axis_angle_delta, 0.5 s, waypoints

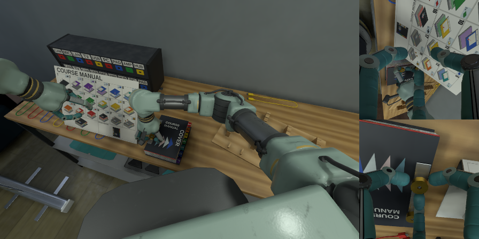R 471 27 56, 0 0 -100, 77 63 0, 31, tips 0 -24 133, 20 12 133, -20 12 133. L 546 255 234, 30 -34 -89, 94 25 23, 40, tips 0 28 147, 24 -14 146, -24 -14 146. Base. Head -13 52. Camera 100 -15 648, 60 -14 -79, -23 -97 0

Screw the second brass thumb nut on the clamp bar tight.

right position: 0.0 0.0 -0.1; rotation: 0.00 0.00 1.00 72.9; gripper: 3.1; thumb: 0.0 0.0 0.0; index: -0.1 -0.1 -0.1; middle: 0.0 0.0 -0.1
left position: 0.0 0.0 0.0; rotation: 0.84 -0.52 0.15 0.1; gripper: 4.0; index: 0.0 0.0 0.1; middle: 0.0 0.0 0.1
base: 0.0 0.0 0.0
